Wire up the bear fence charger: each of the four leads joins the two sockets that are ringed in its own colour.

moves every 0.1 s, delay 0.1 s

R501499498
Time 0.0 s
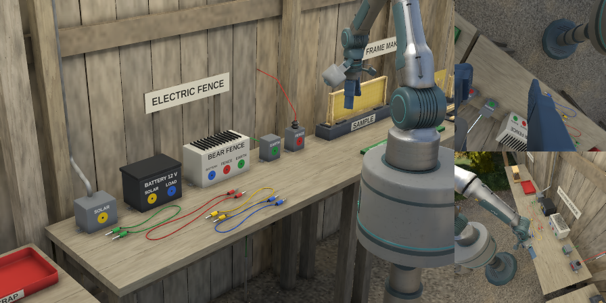C524 R610695779500600500458500409090e627564713

R501500498
R500503498e500505501
R500508499e500510501
R500513499e500516501
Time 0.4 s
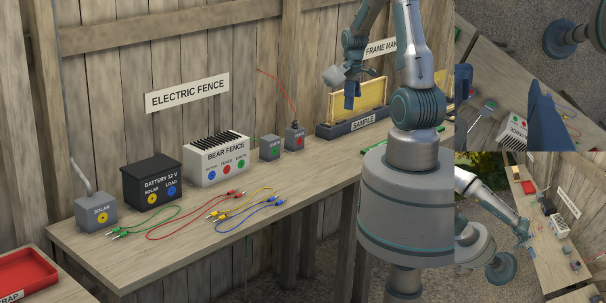C524 R610697779500600499458499409090e627566714

R501517499e500520501
R501522498e500523501
R501525498e499525503
R500526498e499525504
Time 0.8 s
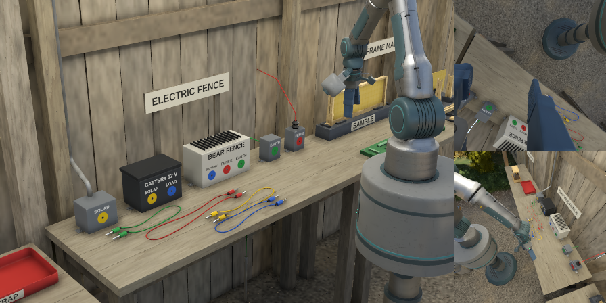C524 R610706779500600499457499409090e627574714

R500524498e499524503
R500522498e499523502
R501519499e500522501
R501520499e500522501
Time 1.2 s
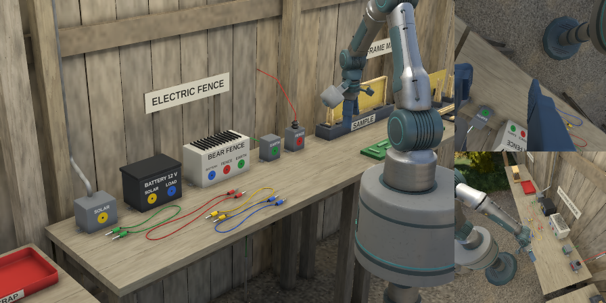C524 R610716779500600499458499409090e627584715

R501521499e500523501
R500522498e499524501
R500521498e500523500
R501521498e500523501
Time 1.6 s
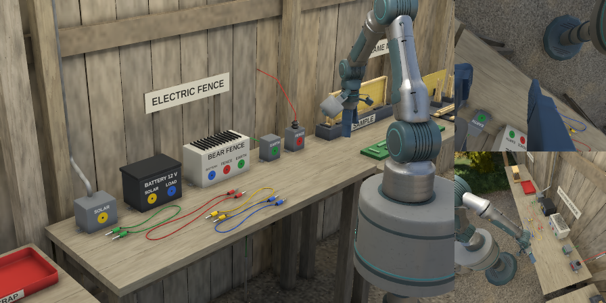C524 R610725779500600499457499409090e627593715

R501520499e500522501
R501521499e500523502
R500520499e500522501
R500521498e500522501
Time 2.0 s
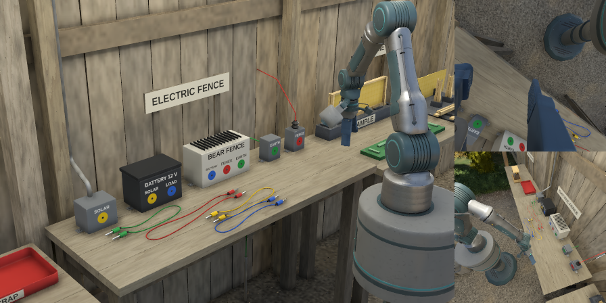C524 R610734779500600499457499409090e627602715

R500519499e500522500
R501521499e500523501
R501521499e500523501
R501521498e500522501
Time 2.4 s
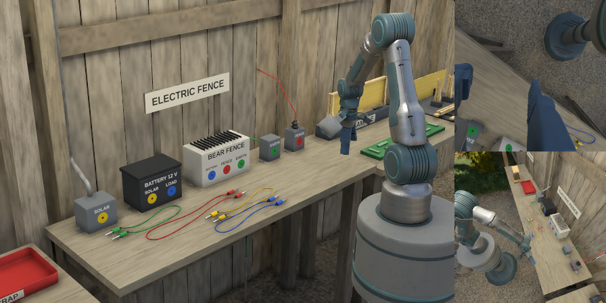C524 R610743779500600499458499409090e627611715

R500520498e500522500
R500520499e500523501
R500521499e500523501
R501521499e500523501
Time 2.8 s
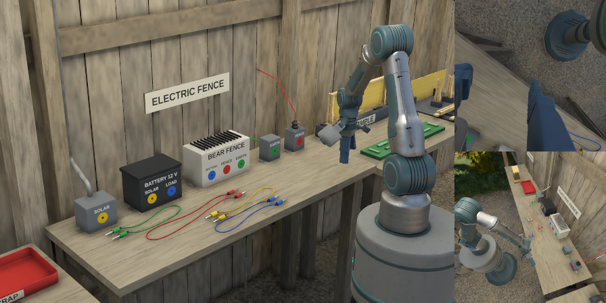C524 R610752779500600499457499409090e627620715

R501519498e500522500
R501515498e500520498
R500511499e500516497
R500506499e500511499
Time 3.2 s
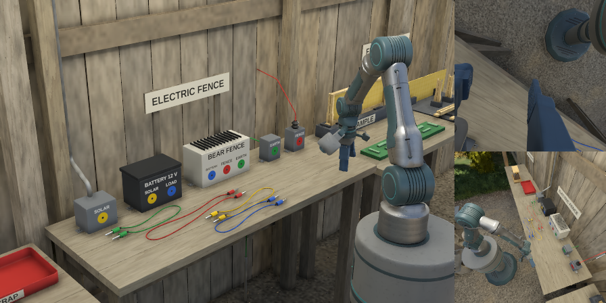C524 R610759779500600499457499409090e627628714

hold
hold
hold
hold
hold
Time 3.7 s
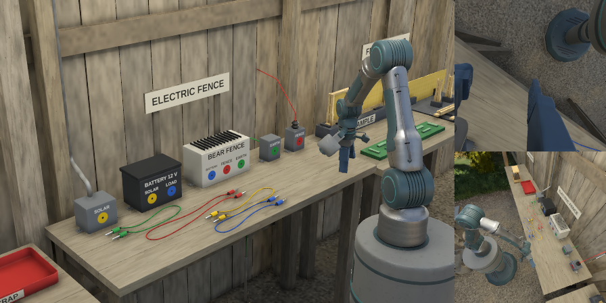C524 R610760779500600499457499409090e627629713

R487499497500505501488
R471499495499511502477
R453499493499520504500
R443499492498526506471
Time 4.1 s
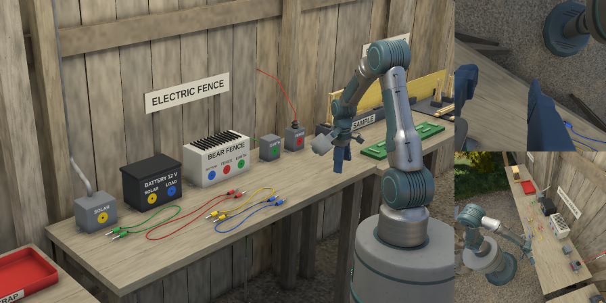C524 R599760777497600499444497417067e623629714

R440499491499530507500
R442499492499532508488
R445499493500533508500
R447500494501532508488
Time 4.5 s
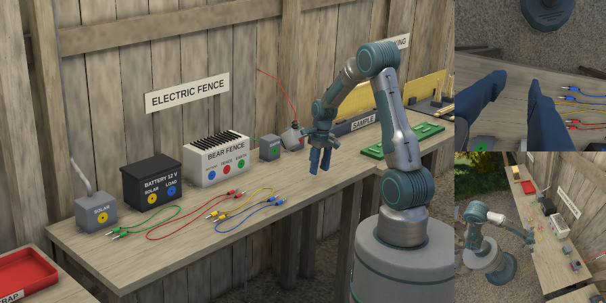C524 R576760774488599500415490449043e615631713

R449500494502532508500
R450501494503532508488
R451501495503533508500
R451502495504532508500
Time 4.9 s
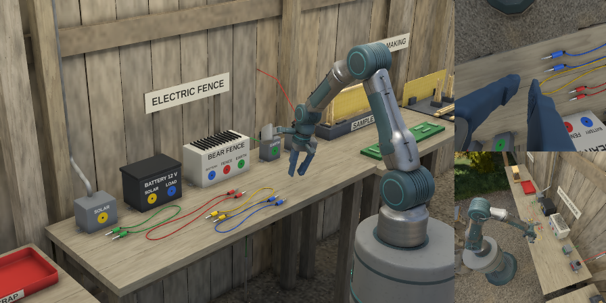C524 R555761772481598510402482491020e608632711

R452502495505531507500
R454502495505530506500
R455503495505529505500
R455504495505528504500
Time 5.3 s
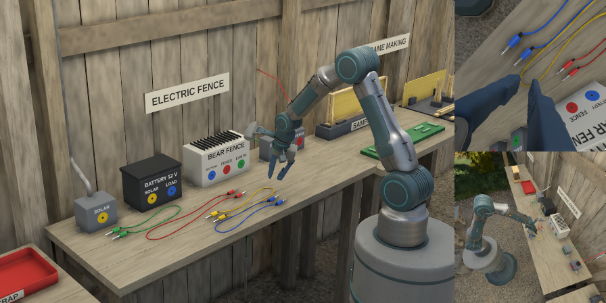C524 R536762771482595524408474531020e598635708

R453507494505528504500
R449510494506529504500
R451513494506527503500
R461514495504520502500
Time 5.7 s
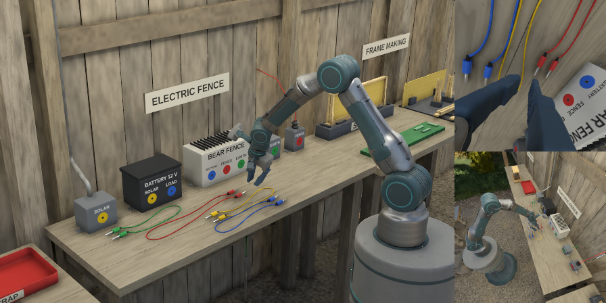C524 R516767768490592537428468561020e582643706

R476511497503512501500
R491505499
R499500499501502501500
hold
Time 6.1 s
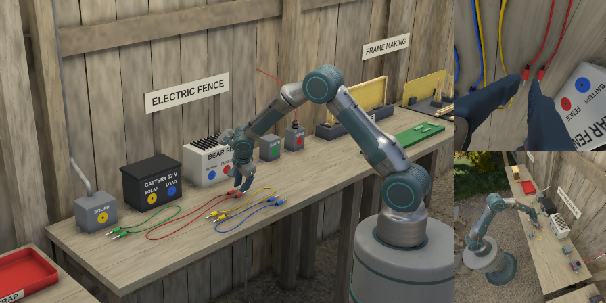C524 R510770768494591540435466568020e576648706

hold
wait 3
R501498499
R501497499
hold
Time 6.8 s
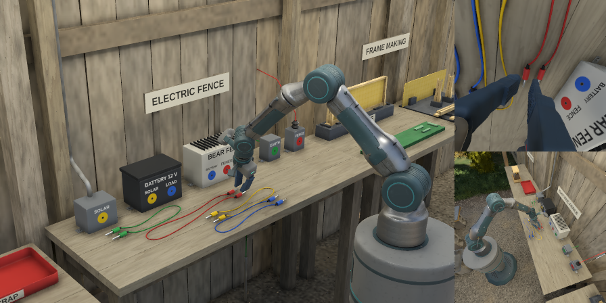C524 R510770768493591540435465568020e576648706

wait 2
R501500499
R500502499500499500500
R499504499
R498504499500498500500
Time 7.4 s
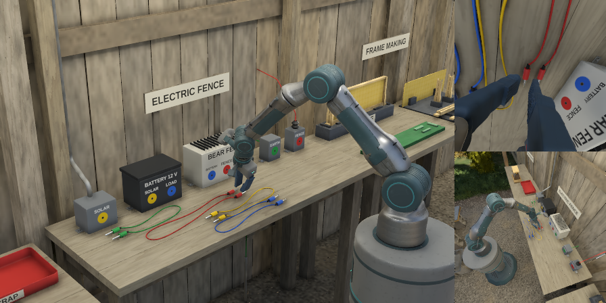C524 R510770768493591540435466568020e576648706

R498504499
R499504499
R499504499500499500500
R498504499
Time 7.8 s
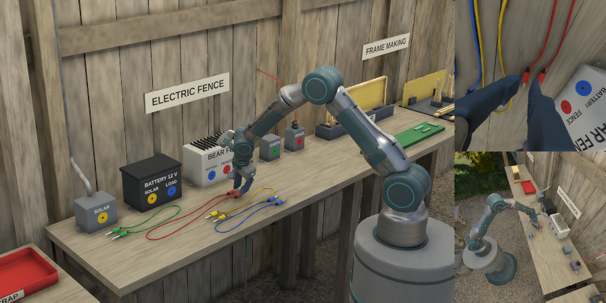C524 R509773768493591540434466567020e574650706

R498503499500499500500
R499504499500499500500
R499504499500498501500
R499504499
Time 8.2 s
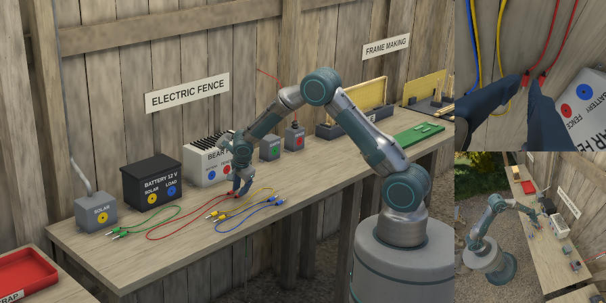C524 R508775767492592539433466566020e573651707

R498504499500499500500
R498504498500499500500
R499504499500499500500
R500504499500499500500
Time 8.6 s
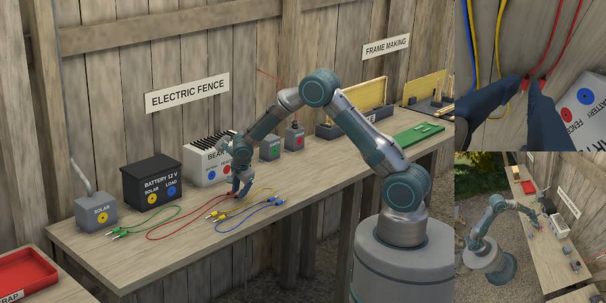C524 R507777767491592539432466564020e572652707

R500504501
R500504501
R501503502
R502503502
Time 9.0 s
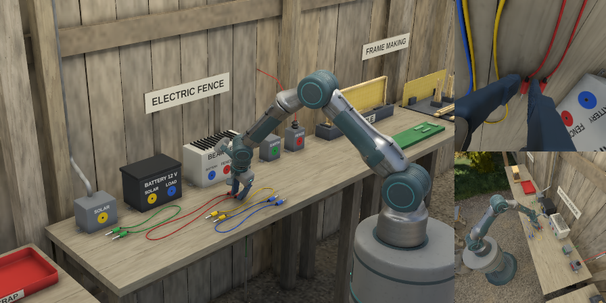C524 R507779768491592539431466564020e571654708

R502503503
R502504503
R501504503
R501499499
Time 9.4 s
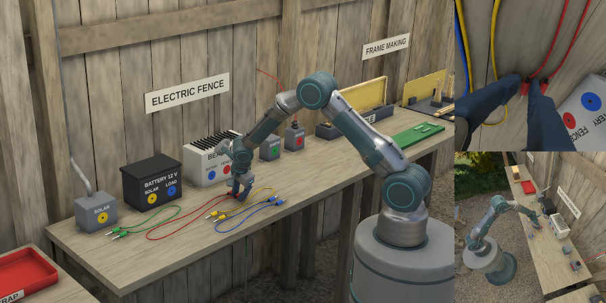C524 R507781769491592539431466564020e571655709

hold
hold
hold
hold
hold
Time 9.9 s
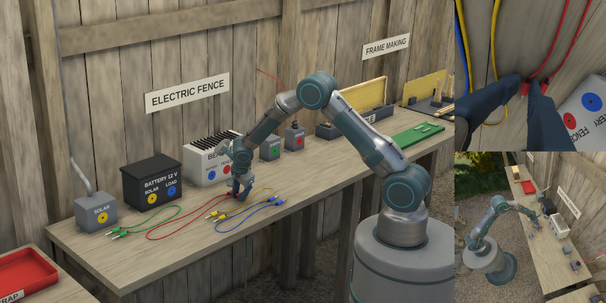C524 R507781769491592539431466564020e571655709

R500499500500500500497
R501500499
R501501499500500501494
R501502499
R501501500501500500496
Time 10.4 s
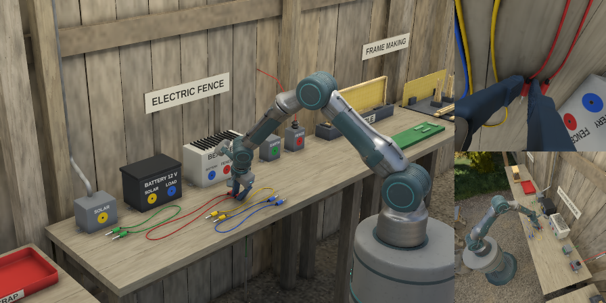C524 R507781769491592539431466564014e571655709

R501501500
R501500499500500500496
R501495499
R501489499500500500494
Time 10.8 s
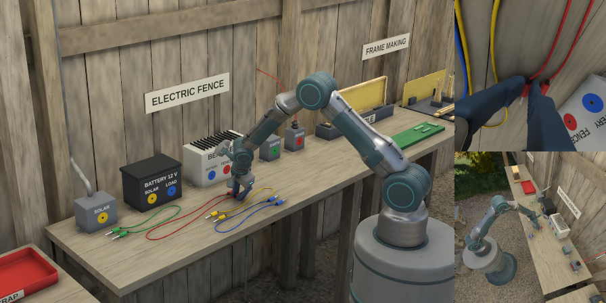C524 R507781769490592539431466564012e571655709

R500478500
R501472499
R501472499
R501478499
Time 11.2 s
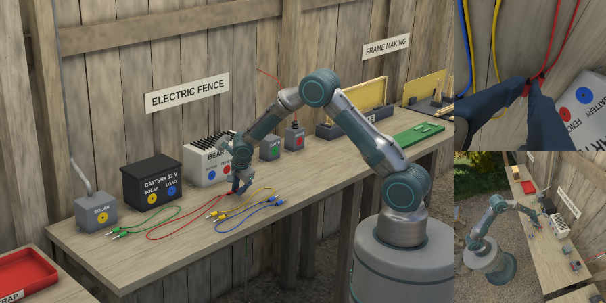C524 R507773769491592539431466564011e575650707

R500487500
hold
hold
hold
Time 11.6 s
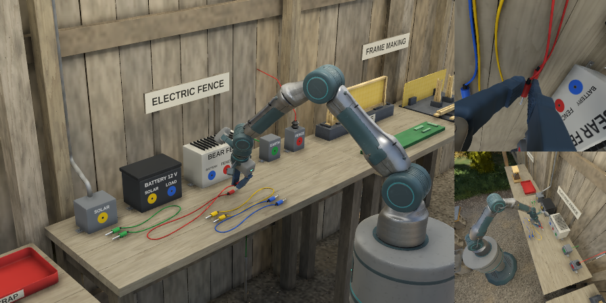C524 R507769769491592539431466564011e576649706

B500499500
B496491500
B490477500
B484463500
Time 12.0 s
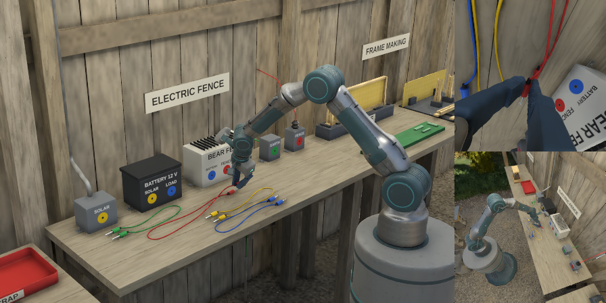C524 R509769771491591540431466564011e579649709

B482456500
B483458500
B487468500
hold
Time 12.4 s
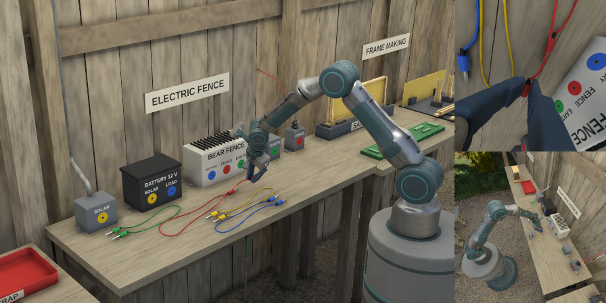C524 R524769784490592539431466564011e592649721

hold
hold
hold
hold
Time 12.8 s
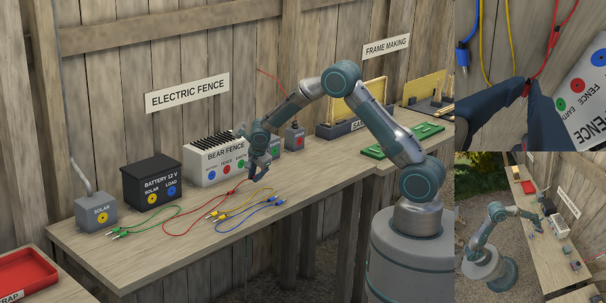C524 R523769784491592539431466564011e592649721

hold
hold
hold
R508493507499497499500
R517487516498493498500
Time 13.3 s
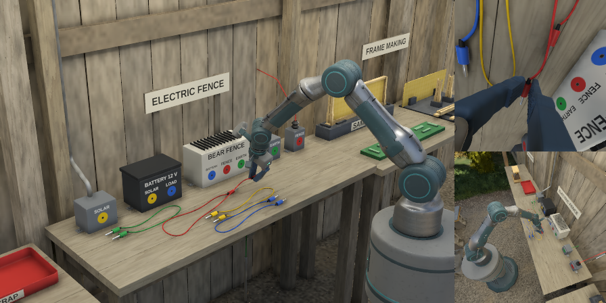C524 R524769784491592539431466564011e593648722

R528482528497488497500
R536482535497483495500
R542485540496479493500
R544488541496477492500
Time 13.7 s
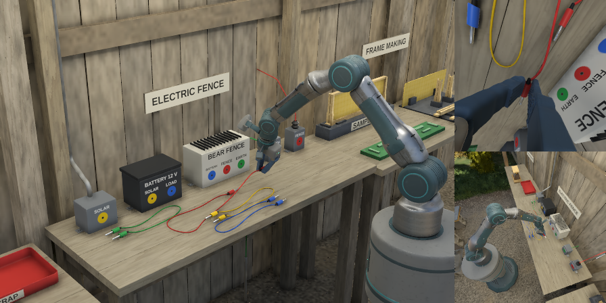C524 R535763796489594533418473550011e603644728

R544491541497475491500
R545493541498474490500
R545496542499473489500
R544498543500472489500
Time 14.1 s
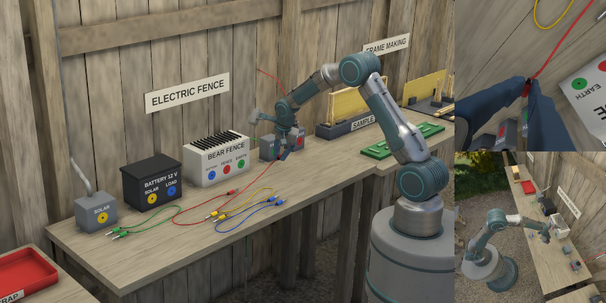C524 R553760814491596525403486519011e611646738

R544500543500471489500
R544501544501471489500
R542503545503472489500
R540506545504473490500
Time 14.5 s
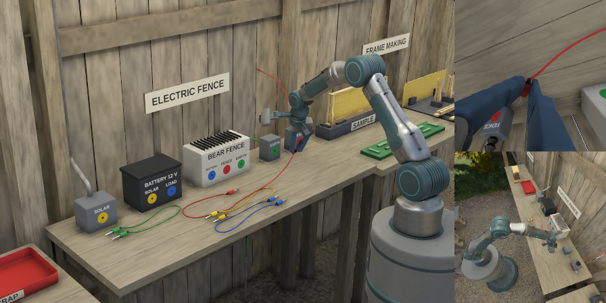C524 R570761832495597522402500479011e617651749

R538509546504475491500
R536512548505476491500
R530516548505478492500
R523519545505481494500
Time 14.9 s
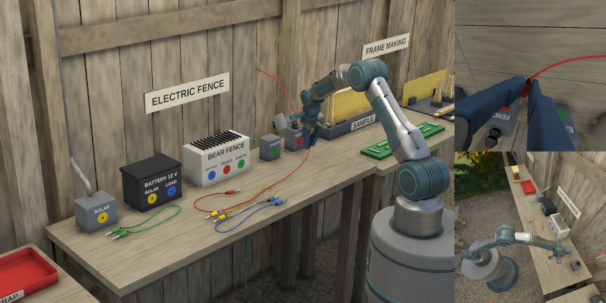C524 R585765852499596527417514447011e622661759

R515518536504486496500
R507515525504491498500
R501507512503496499500
R500501503
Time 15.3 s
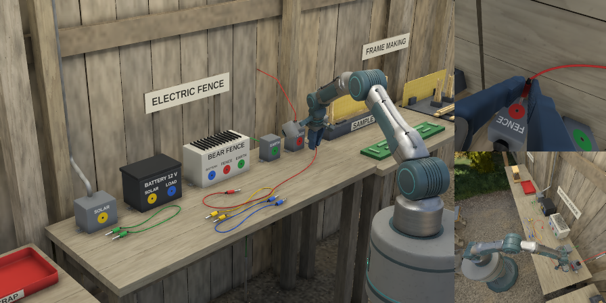C524 R590773866498595531428520434011e623670766

hold
R500498499500500500500
hold
hold
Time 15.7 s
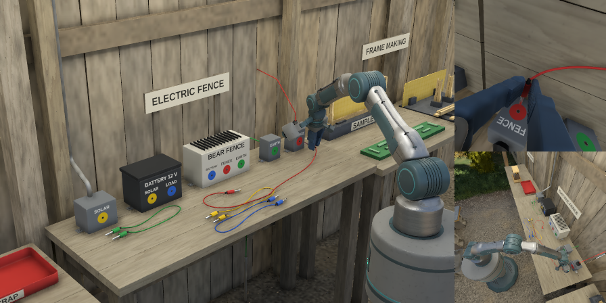C524 R590773866499595531428521433011e623670766

hold
hold
R500497498
R500497497
hold
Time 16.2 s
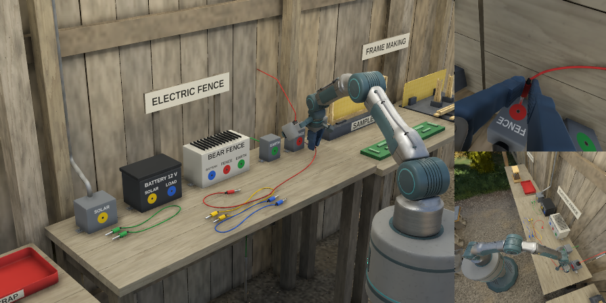C524 R590773866499595531428521434011e623670766

hold
hold
R498498503499499500500
R494498506499500499500
R492499508499500499500
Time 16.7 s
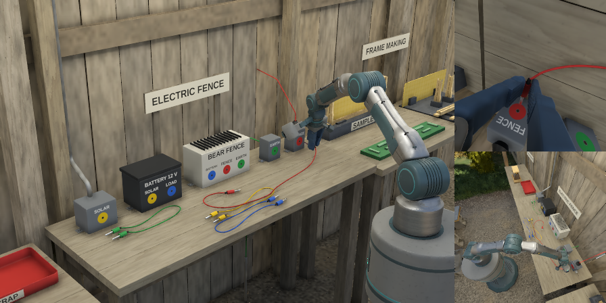C524 R589773867499595530429520433011e622672767

R492499507499500498500
R493498507
R494498506
R494498506
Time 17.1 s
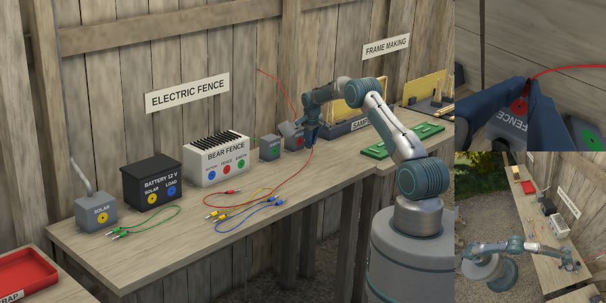C524 R586773871501596529429521433011e620678769

R495498505
R497498503
hold
hold
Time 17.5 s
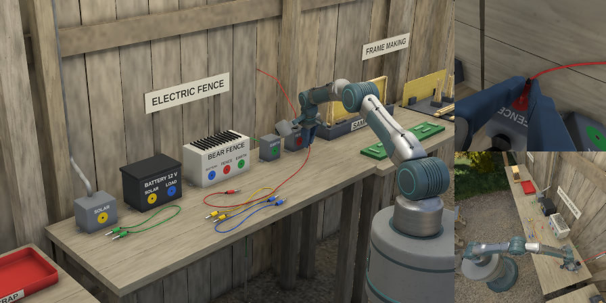C524 R584773873501596529429521433011e619681770

hold
R497498503
R494498507
R491498510
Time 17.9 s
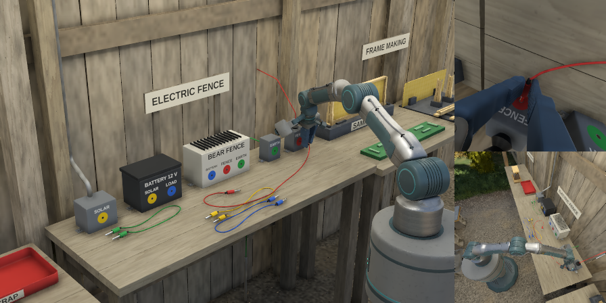C524 R583773874501596529429521432011e618684771

R491498510
R491498511
R491498511
R493498508
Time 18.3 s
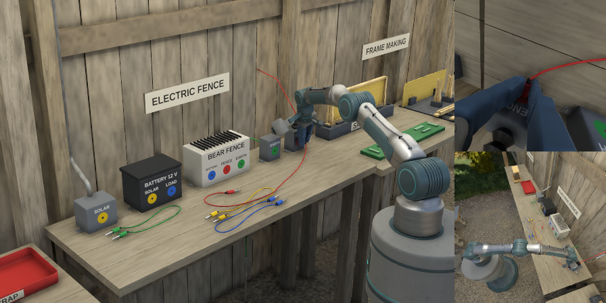C524 R580773877501596528429520432011e617693774

hold
hold
hold
R498497503
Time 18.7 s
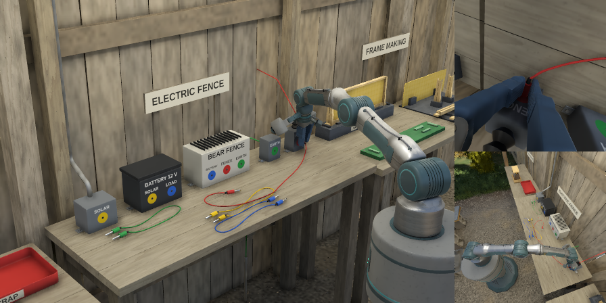C524 R580773877502596527429520433011e616696774

R500498500503500502510
R501498499502500501509
hold
hold
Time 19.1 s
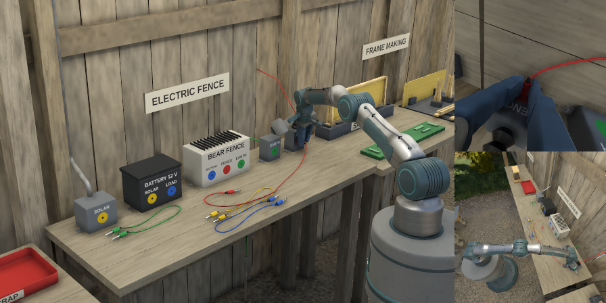C524 R580773877501596528429521433020e617692773

R501495497
R502485492
R501475484500501501500
R491469471499508502500
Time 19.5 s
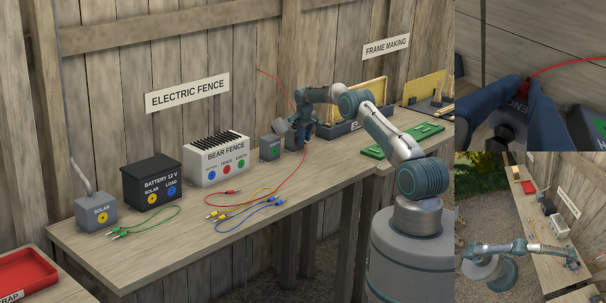C524 R580769875501596529429521433020e617684771

R478472458497515504500
R466480450496522506500
R463486447496526507500
R461491447496529508500
